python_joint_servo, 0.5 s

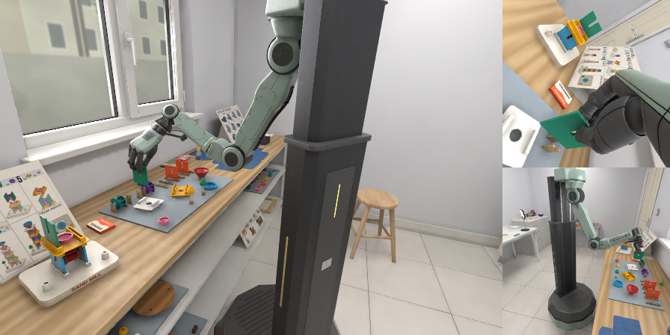R joints -29 20 98 42 -95 -85, 500 397 184, 28 26 -92, -51 86 8, 0, tips 19 46 149, 31 64 150, 8 65 149, -13 51 67. Torso joints 636. Base. Camera -619 633 595, 76 -55 -35, -57 -82 4
arm.servo_j([-0.508, 0.356, 1.716, 0.737, -1.652, -1.487])
arm.gripper.move(0.000)
arm.move_thumb(0.019, 0.046, 0.149)
arm.move_index(0.031, 0.064, 0.150)
arm.move_middle(0.008, 0.065, 0.149)
arm.move_ring(-0.013, 0.051, 0.067)
torso.move(0.636)
base.move(0.000, 0.000, 0.000)

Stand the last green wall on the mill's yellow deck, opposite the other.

arm.servo_j([-0.761, 0.301, 1.851, 0.600, -1.547, -1.235])
arm.move_thumb(0.021, 0.059, 0.144)
arm.move_index(0.029, 0.057, 0.147)
arm.move_middle(0.007, 0.058, 0.147)
arm.move_ring(-0.013, 0.051, 0.068)
